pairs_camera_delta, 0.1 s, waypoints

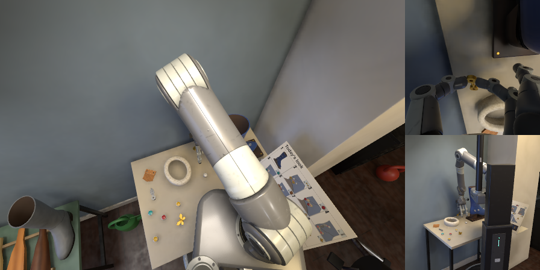R -5 54 1054, -1 44 90, 21 88 -43, 15, tips 0 -22 159, 30 96 176, 0 16 160, -30 98 175. Base. Head 5 59. Camera 1004, 0 -52 -86

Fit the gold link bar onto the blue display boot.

position x=-15 y=+3 z=-19 rotation rx=+2.0 ry=-4.3 rz=-7.0 grip=-14 thumb thumb_x=+0 thumb_y=+7 thumb_z=-4 index index_x=+0 index_y=-1 index_z=+0 middle middle_x=+0 middle_y=-11 middle_z=-6 ring ring_x=+0 ring_y=+0 ring_z=+0 | base forward=+1 left=+0 turn_left=+0.0 | head pan=-0.2 tilt=-0.1
